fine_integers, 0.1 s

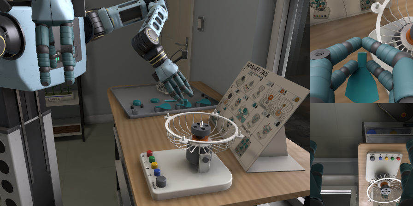R 342 -291 370, 0 0 -100, -57 82 0, 112, tips 19 -66 131, 19 66 131, -19 66 131, -19 -66 131. L 481 139 201, 61 11 -79, 18 -98 0, 0, tips 18 7 131, 19 -6 130, -19 -12 131, -19 15 131. Base. Camera 673 -687 483, -32 88 -34, 94 34 1
34233,-29148,37046,9392,-29963,-69,11170,1858,-6587,13115,1857,6574,13120,-1857,6571,13121,-1857,-6571,13121,48064,13891,20076,-29055,-2617,-9995,0,1847,723,13051,1857,-596,13034,-1857,-1222,13085,-1857,1467,13079,0,0,0

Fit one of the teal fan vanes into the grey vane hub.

34244,-29157,37041,9391,-29958,-41,11170,1858,-6583,13116,1857,6567,13123,-1857,6567,13123,-1857,-6567,13123,50935,8703,20514,-30580,6041,-10443,0,1847,445,12922,1857,-251,12877,-1857,-815,12897,-1857,1088,12911,0,-4,0
